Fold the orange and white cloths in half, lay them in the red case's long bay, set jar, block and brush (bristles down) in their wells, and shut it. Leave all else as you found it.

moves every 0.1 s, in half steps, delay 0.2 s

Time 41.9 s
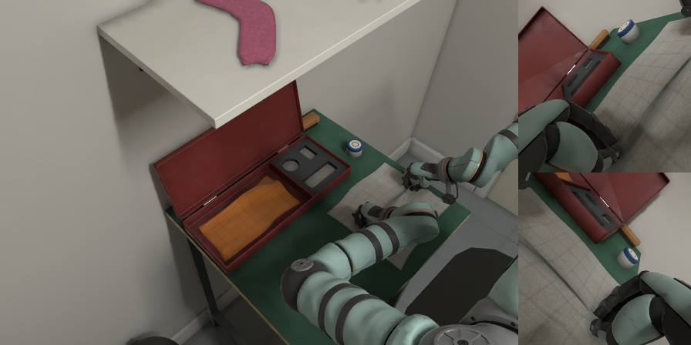C550 R594723421494600507431491572000t514538601i517550604m503550604e674646425 L560723392494600508561510422000t514463602i518451604m503451604e516669327

R500482497 L500484497
R497474497499498499500 L500476500497502497500
R497468497497498497500 L500468500
R498462496 L501462499
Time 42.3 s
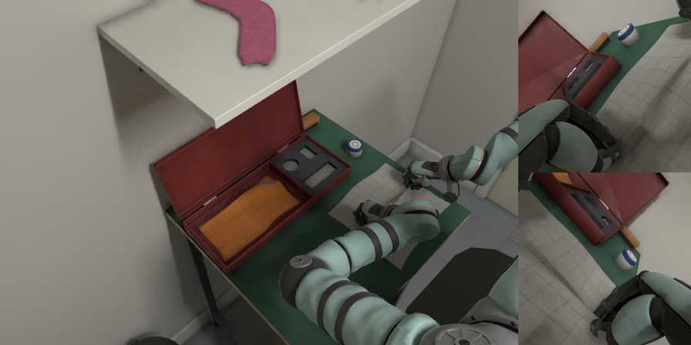C550 R594721421494600507431491571000t514538602i517550604m503550604e675644425 L560721392495600508560509421000t514462602i517451604m503452604e516667328

R498460496 L501460499
R498462496500498500500 L501462499500502500500
R498470496 L501470499
R500482497 L500482497
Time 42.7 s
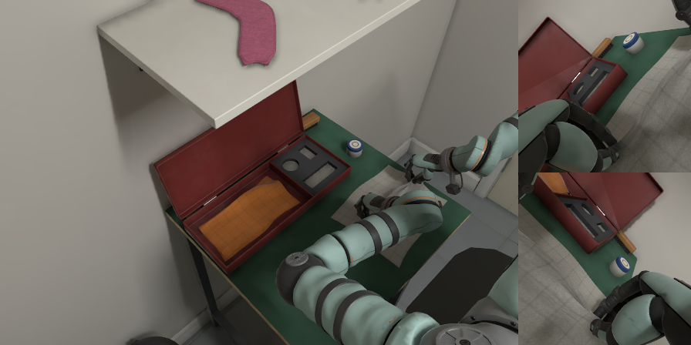C550 R594714421495600505430493571000t514538602i517550604m503550604e675639426 L561714392496600506560508420000t514462602i517451604m503452603e514665329

L500492497e499492504
hold
hold
hold
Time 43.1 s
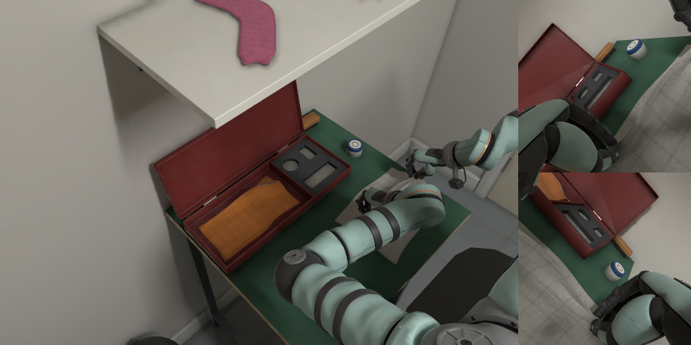C550 R594710421495600505429493570000t514538602i517550604m503550604e676636426 L561710392496600506559508420000t514462602i517451604m503452603e514663329

R491478492499502499500e488488508 L493480493499498499500
R481458488496504499500 L484460488498496496500
R471442484494506497500 L472442483498494493500
R462432479493506496500 L464430478497492492500
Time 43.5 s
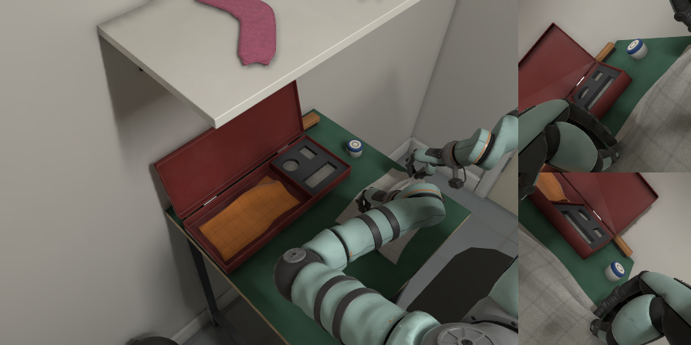C550 R593709420495600504430493571000t514538602i517550604m503550604e675635426 L560709392496600506560507420000t514462602i517451604m503452603e513663329

R451434474494506497500 L450434471495490493500e455466478
R439446466494506500500 L437448465497492494500
R424466458 L424466458500496497500
R413482450e388528517 L415482450501498501500
